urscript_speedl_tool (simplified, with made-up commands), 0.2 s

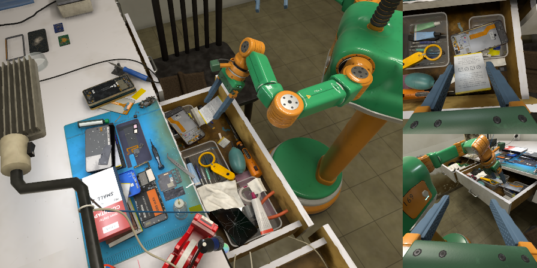R 228 548 876, -11 30 -95, -94 27 20, 80. L 28 711 575, -46 87 -20, -39 0 92, 63. Camera 836, -1 83 55, 100 1 0

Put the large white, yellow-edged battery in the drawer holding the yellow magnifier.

right: speedl(in_tool([0.000, 0.000, 0.000, 0.00, 0.00, 0.00]), a=5)
right: rq_move(0)
left: speedl(in_tool([-0.074, -0.010, 0.091, -0.03, -0.41, 0.03]), a=5)
left: rq_move(72)
